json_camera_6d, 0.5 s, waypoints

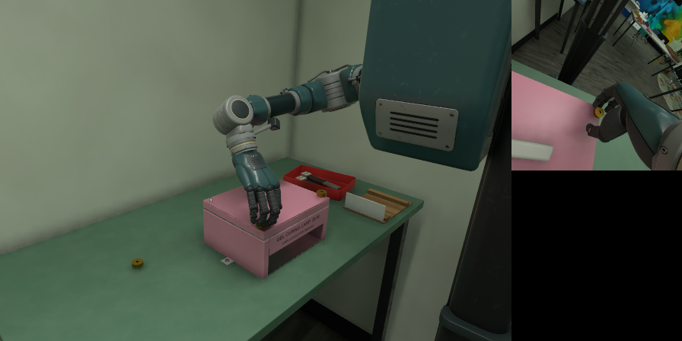R 14 93 799, -4 92 40, 57 35 -75, 40, tips 15 21 124, 21 73 125, 8 79 126, -12 76 121, -28 75 110. Camera 1322, 3 -93 -36
{"arm": {"position": [0.014, 0.093, 0.799], "rotation": [0.823, -0.198, 0.532, 0.566, 0.350, -0.746], "gripper": 0.040, "thumb": [0.015, 0.021, 0.124], "index": [0.021, 0.073, 0.125], "middle": [0.008, 0.079, 0.126], "ring": [-0.012, 0.076, 0.121], "little": [-0.028, 0.075, 0.110]}}

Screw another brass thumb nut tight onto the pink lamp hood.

{"arm": {"position": [0.013, 0.106, 0.782], "rotation": [0.829, -0.185, 0.528, 0.559, 0.331, -0.761], "gripper": 0.036, "thumb": [0.015, 0.022, 0.124], "index": [0.020, 0.073, 0.125], "middle": [0.004, 0.072, 0.125], "ring": [-0.012, 0.074, 0.121], "little": [-0.028, 0.075, 0.110]}}
